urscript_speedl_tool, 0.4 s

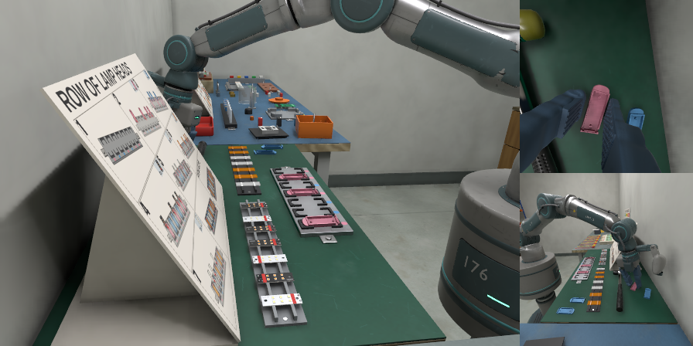R -221 295 857, -25 97 -3, -89 -22 40, 27. Base. Camera 310, 1 35 94, 100 -2 0

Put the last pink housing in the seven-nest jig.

speedl(in_tool([0.002, 0.003, -0.010, 0.00, 0.00, 0.00]), a=5)
rq_move(206)
set_base([0.000, 0.000, 0.000])
